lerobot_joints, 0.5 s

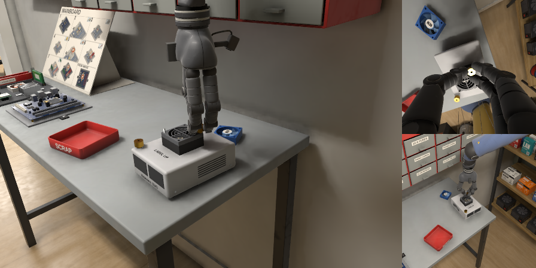R joints -28 139 -3 109 -39 28 -85, 660 -592 875, 0 0 -100, -78 -63 0, 4, tips 0 -13 178, 15 15 180, -15 12 179. Torso joints 537. Base. Camera 95 -845 1140, 83 36 -43, 38 -92 -5
{"j1.pos": -27.7, "j2.pos": 139.1, "j3.pos": -3.3, "j4.pos": 108.6, "j5.pos": -38.7, "j6.pos": 28.1, "j7.pos": -84.9, "grip.pos": 3, "thumb_x.pos": 0.0, "thumb_y.pos": -13.0, "thumb_z.pos": 177.8, "index_x.pos": 15.2, "index_y.pos": 14.7, "index_z.pos": 179.7, "middle_x.pos": -15.2, "middle_y.pos": 12.2, "middle_z.pos": 179.0, "t1.pos": 537.2, "forward.pos": 0.0, "left.pos": 0.0, "turn_left.pos": 0.0}

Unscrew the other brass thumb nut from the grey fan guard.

{"j1.pos": -28.0, "j2.pos": 144.9, "j3.pos": -9.8, "j4.pos": 109.7, "j5.pos": -28.3, "j6.pos": 29.0, "j7.pos": -138.6, "grip.pos": 0, "thumb_x.pos": 0.0, "thumb_y.pos": -6.6, "thumb_z.pos": 175.5, "index_x.pos": 16.2, "index_y.pos": 8.0, "index_z.pos": 177.5, "middle_x.pos": -15.2, "middle_y.pos": 11.1, "middle_z.pos": 178.5, "t1.pos": 538.0, "forward.pos": -0.1, "left.pos": -0.1, "turn_left.pos": 0.0}
